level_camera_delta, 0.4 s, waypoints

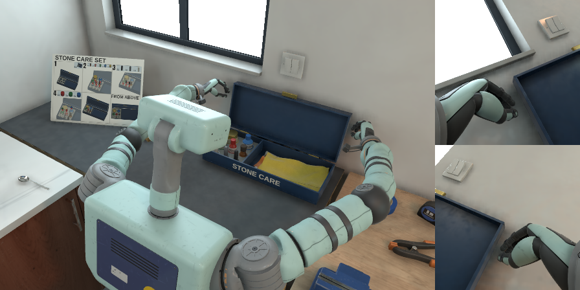R 504 656 1036, -11 62 78, 37 -70 61, 4, tips 12 32 104, 18 49 105, 4 48 105. L 54 656 1312, 75 61 25, -37 70 -61, 6, tips 13 -30 105, 18 -49 106, 4 -48 105. Base. Camera 849, 2 57 82, 100 -3 0

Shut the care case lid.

R501498505500501500501t500498500i500501500m500501500 L506499503500500500499t501500499i500499500m500500500 B500500500
